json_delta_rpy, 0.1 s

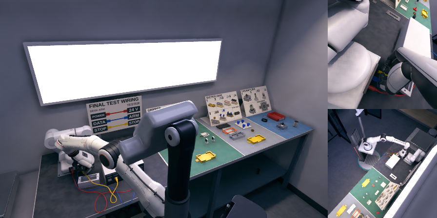R 789 33 20, 25 23 -94, -39 -87 -31, 0, tips 24 54 154, 27 79 156, 9 64 89, -14 61 79, -31 59 72. Base. Camera -213 385 921, 59 -68 -42, -75 -66 2

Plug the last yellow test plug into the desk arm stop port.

{"arm": {"position": {"x": -3.0, "y": 0.7, "z": -0.1}}}
